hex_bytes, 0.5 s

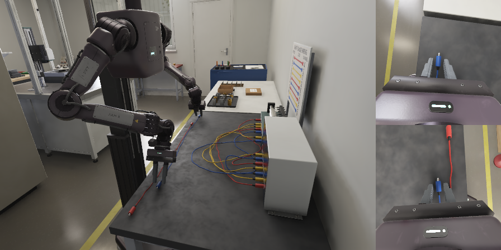R -141 527 703, -13 86 -49, -97 0 25, 27. L 50 526 1435, 12 87 48, 97 0 -25, 27. Base. Camera 551, -2 39 92, 100 5 0

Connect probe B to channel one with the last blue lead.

7E780684E800800800C1E7F67FA859800800800C1E800800800
